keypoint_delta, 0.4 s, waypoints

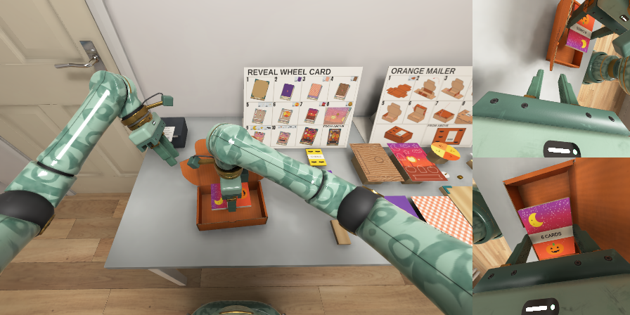R -16 493 267, 0 100 -1, -10 1 99, 79. L -179 423 343, 46 87 -21, 11 -29 -95, 30. Base. Head 0 51. Camera 592, 0 78 63, 100 0 0

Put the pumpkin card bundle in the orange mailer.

R500536499500500510502500490 L500500500 B500500500
